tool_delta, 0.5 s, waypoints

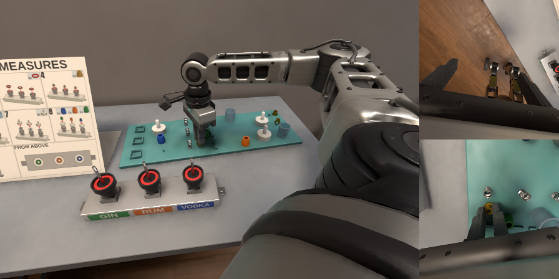R -31 361 426, 0 100 0, -48 0 88, 14. L -473 105 10, 0 100 0, 68 0 74, 110. Base. Head -47 41. Camera 1284, 0 65 76, 100 0 0

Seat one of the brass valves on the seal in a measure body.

R572480413500500500497 L500500500 B500500500
